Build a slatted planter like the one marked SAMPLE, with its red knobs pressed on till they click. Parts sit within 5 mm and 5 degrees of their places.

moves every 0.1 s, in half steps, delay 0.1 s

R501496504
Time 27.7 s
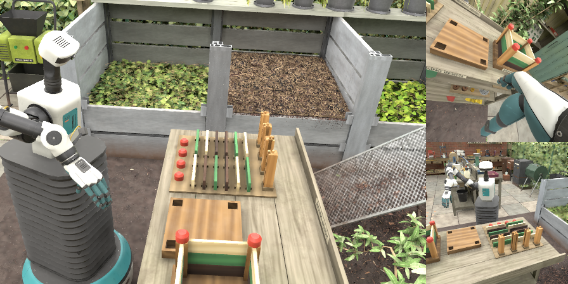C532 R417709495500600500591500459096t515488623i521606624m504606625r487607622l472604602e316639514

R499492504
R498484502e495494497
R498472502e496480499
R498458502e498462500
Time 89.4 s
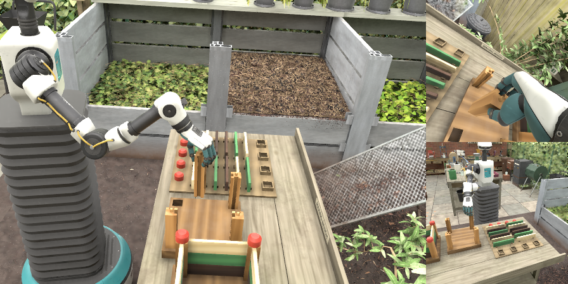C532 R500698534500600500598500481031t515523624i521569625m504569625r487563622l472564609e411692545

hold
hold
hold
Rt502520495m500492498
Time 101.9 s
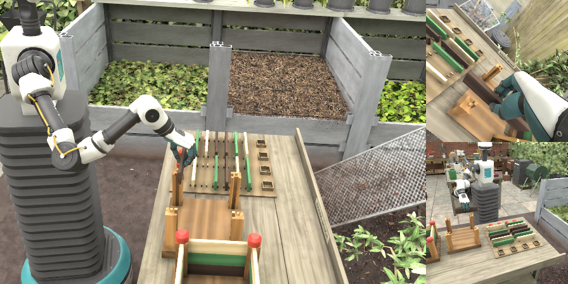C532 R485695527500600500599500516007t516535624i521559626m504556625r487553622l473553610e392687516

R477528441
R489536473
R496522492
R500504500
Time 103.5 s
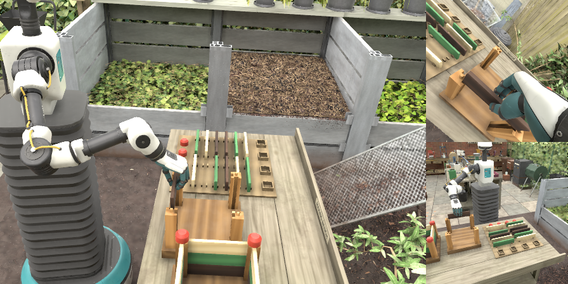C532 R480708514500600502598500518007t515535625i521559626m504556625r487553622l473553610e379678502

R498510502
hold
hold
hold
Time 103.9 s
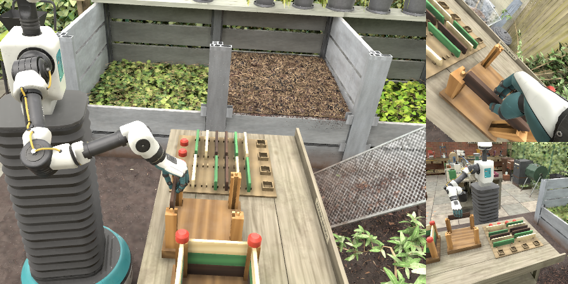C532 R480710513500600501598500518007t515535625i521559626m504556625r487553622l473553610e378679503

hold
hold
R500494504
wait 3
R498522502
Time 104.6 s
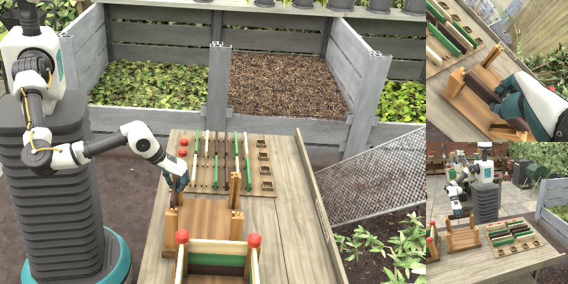C532 R481710514500600501598500518007t515535625i521559626m504556625r487553622l473553610e379680503

R500550502500500502500
R498576502
R500584502
R498592502
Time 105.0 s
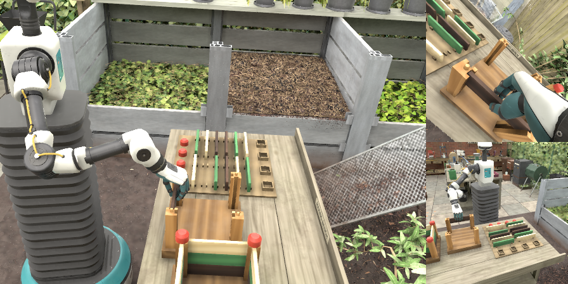C532 R481721514499600502598501518007t515535625i521559626m504556625r487553622l473553610e379685506

R498590504
R498576502
R498560502
R500540502
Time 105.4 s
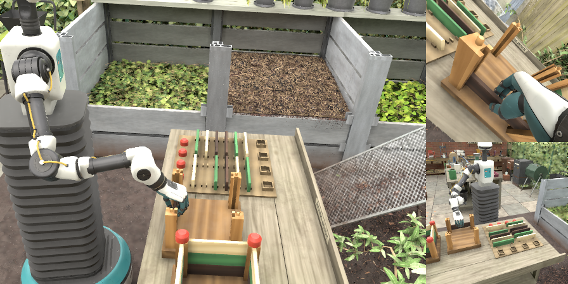C532 R481738514499600502598501518007t515535625i521559626m504556625r487553622l473553610e378694513

R498526502
R498512502
R498502502
hold
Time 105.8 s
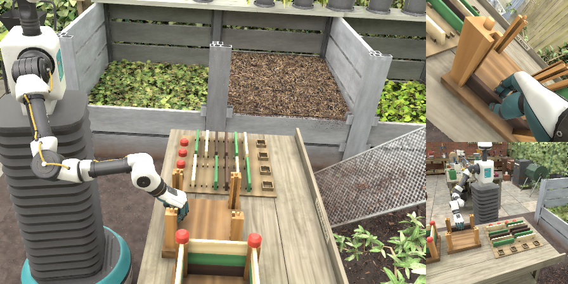C532 R481743514499600502598501518007t515535625i521559626m504556625r487553622l473553610e378697516

hold
Rt500507498i500496499m500498499r500499500
Rt501500500i500499500m500499500r500499500
Rt500498500i500502500m500502500r500502500l500502500
Rt500496500i500504500m500505500r500505500l500505500
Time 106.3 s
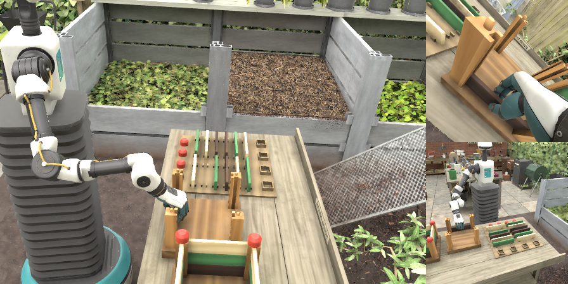C532 R481743514499600502598501518009t516534625i522560626m504557625r487553622l473553610e378697516

Rt499490499i500510499m500510499r499513501l499514500
Ri500510499m500510500r501509499l500514500
Rt500495500i500505500r501509499
Rt500499500r501506499l500505500
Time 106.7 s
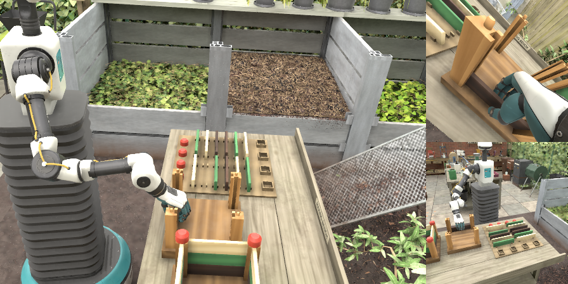C532 R481743514499600502598501518028t515525624i521569625m504567625r487564622l473567610e378697516

R498482502
R498458502i500499500
R500428502
R500408504
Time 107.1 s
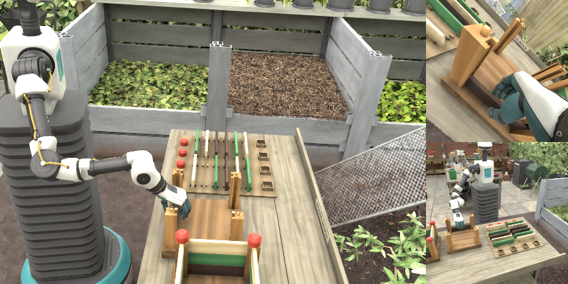C532 R480739514499600501598501518029t515525624i521569626m504568625r488569621l472570610e378695515

R503398516500502500500
R506402534500504500500
R511408554500506500500
R515416567500508500500
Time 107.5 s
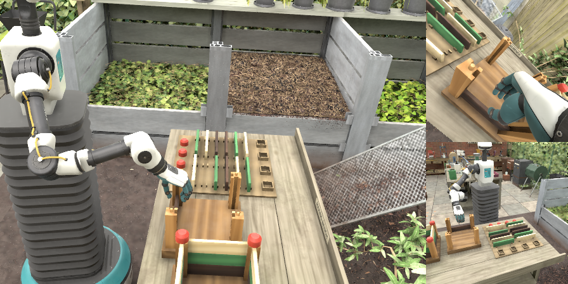C532 R481720517499600501599501516029t515525624i521569626m504568625r488569621l472570610e379689510

R518422575500508500500
R518426577500508500500
R515432571500506500500
R513442559498506500500
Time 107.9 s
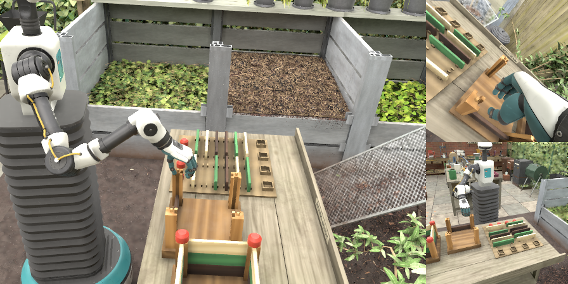C532 R485706531500600502599500510029t515525624i521569626m504568625r488569621l472570610e389694519

R508460540
R503478520
R498492506
hold
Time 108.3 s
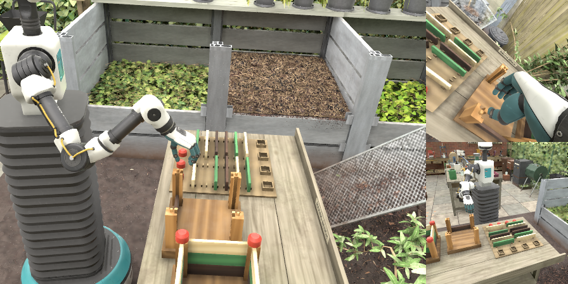C532 R486699538499600501600501508029t515525624i521569626m504568625r488569621l472570610e397696530

hold
hold
hold
B501503501
B506510505
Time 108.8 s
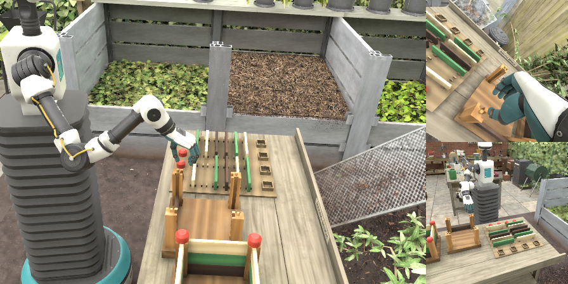C532 R486700538499600501600501508029t515525624i521569626m504568625r488569621l472570610e397696530

B514521509
B521533514
B526543519
B530550523
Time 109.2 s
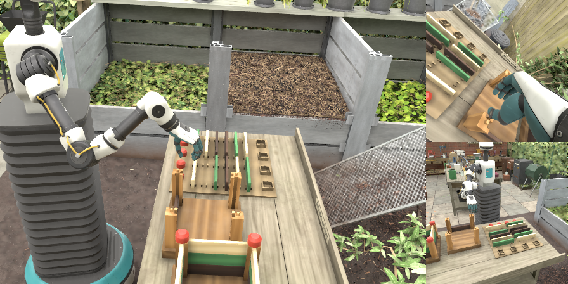C532 R490699548500600501599500511029t515525624i521569626m504568625r488569621l472570610e403696540

B533554524
B535557525
B534556524
B532553523
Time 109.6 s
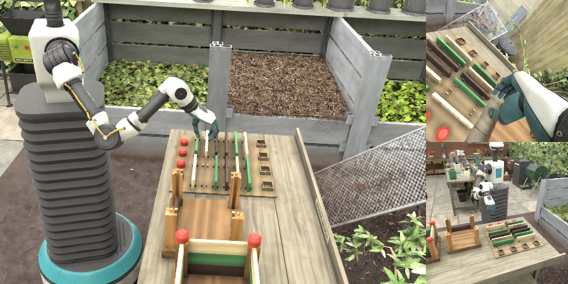C532 R505699585499600500598501518029t515525624i521569626m504568625r488569621l472570610e417696568

B529547521
B523538518
B518528513
B511517508
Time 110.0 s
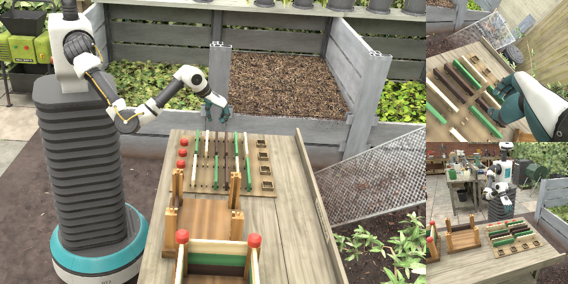C532 R516700617499600500597501524029t515525624i521569626m504568625r488569621l472570610e428696593

hold
hold
hold
hold
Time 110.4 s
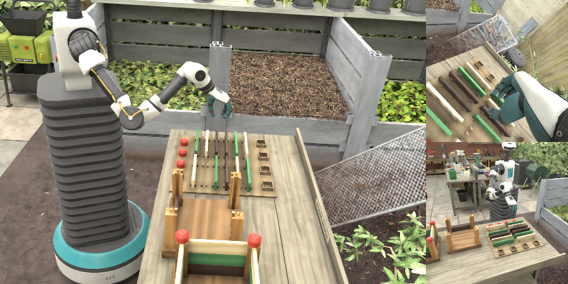C532 R517699623499600500597501525029t515525624i521569626m504568625r488569621l472570610e430696599

hold
hold
hold
hold
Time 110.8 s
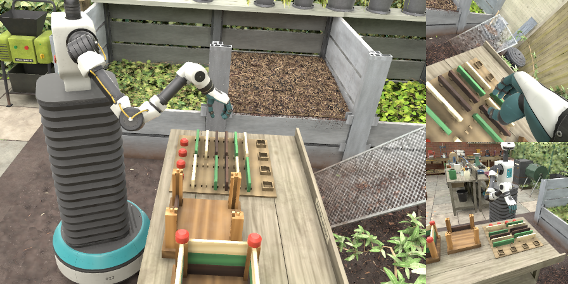C532 R517699623499600501597500525029t515525624i521569626m504568625r488569621l472570610e431696600

hold
hold
hold
R498520520500502500500
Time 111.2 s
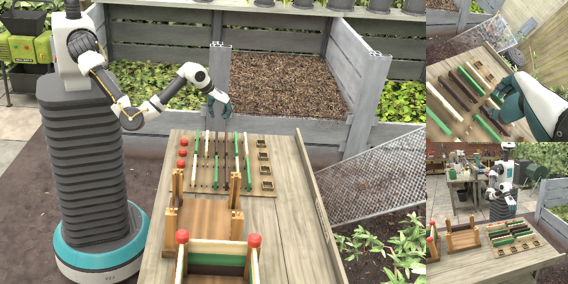C532 R517700623499600501597501525029t515525624i521569626m504568625r488569621l472570610e431696600

R499546538500504500500
R499574554500506500500
R503586561498506500500
R502594565498506500500
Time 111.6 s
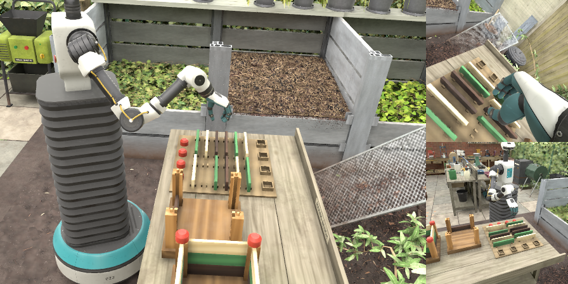C532 R518707628499600501597501523029t515525624i521569626m504568625r488569621l472570610e429701608

R500594564498508498500
R501592563500508498500
R499590560500508498500
R500580546
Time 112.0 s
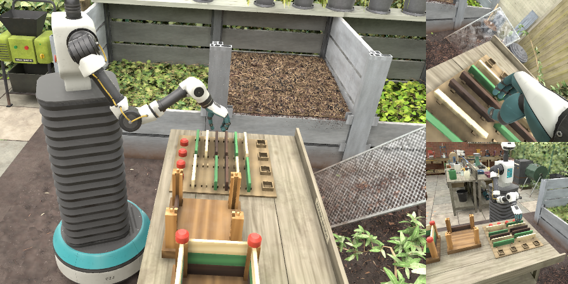C532 R518726641500600500598500518029t515525624i521569626m504568625r488569621l472570610e423710625

R498566530
R499538512498502500500
hold
hold
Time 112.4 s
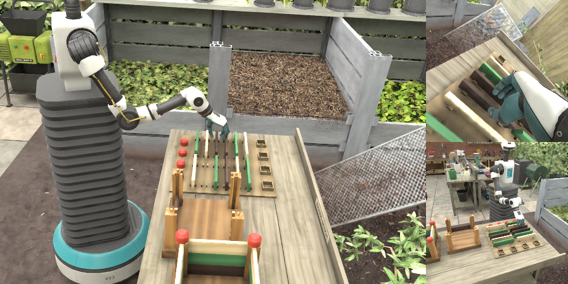C532 R518740647500600500599500516029t515525624i521569626m504568625r488569621l472570610e419712632

R498496502
hold
R498508502t500505500i500494500m500495500r500496500l500495500
R498526502
R498542502t500505500i500494500m500495500r500496500l500494500
